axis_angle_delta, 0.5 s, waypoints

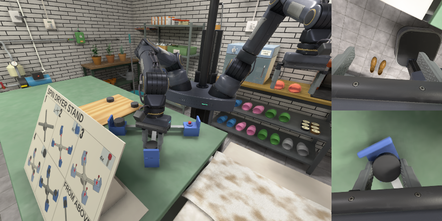R 678 -40 882, 17 2 -98, 6 -100 -1, 44. L 362 384 1067, 0 0 -100, 0 -100 0, 110. Base. Camera 1032 156 1250, -81 -34 -48, -39 92 2

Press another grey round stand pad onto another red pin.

right position: -0.1 0.0 0.2; gripper: 3.4
left position: -0.1 0.0 0.0
base: 0.0 0.0 0.0
